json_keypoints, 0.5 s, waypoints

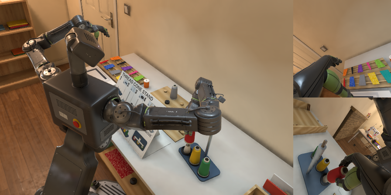R 301 -407 173, 0 0 -100, -100 -2 0, 32, tips 15 23 124, 24 70 126, 7 70 125, -10 43 56, -22 42 51. L 543 370 330, 26 0 -96, -96 1 -26, 96, tips 15 12 123, 21 -106 124, 4 -106 125, -13 -107 122, -28 -104 102. Base. Camera -518 -681 1008, 66 43 -61, 56 -83 2
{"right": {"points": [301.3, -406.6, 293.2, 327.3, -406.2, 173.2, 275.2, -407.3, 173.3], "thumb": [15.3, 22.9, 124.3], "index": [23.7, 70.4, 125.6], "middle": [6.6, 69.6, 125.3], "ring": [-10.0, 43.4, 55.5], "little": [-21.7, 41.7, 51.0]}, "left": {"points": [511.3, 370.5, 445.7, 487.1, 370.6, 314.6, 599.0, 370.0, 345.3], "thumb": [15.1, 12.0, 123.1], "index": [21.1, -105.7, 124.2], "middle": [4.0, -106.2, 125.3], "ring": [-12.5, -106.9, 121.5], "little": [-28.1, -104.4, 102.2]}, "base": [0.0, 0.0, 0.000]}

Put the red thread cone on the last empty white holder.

{"right": {"points": [301.4, -406.4, 240.9, 319.7, -406.1, 120.9, 282.3, -406.8, 121.0], "thumb": [17.3, 35.9, 121.3], "index": [22.7, 63.4, 123.6], "middle": [6.4, 62.8, 122.4], "ring": [-10.1, 43.7, 55.3], "little": [-21.3, 41.7, 51.0]}, "left": {"points": [511.7, 371.1, 445.3, 487.5, 371.1, 314.3, 599.3, 370.5, 345.0]}, "base": [0.1, -0.4, 0.000]}
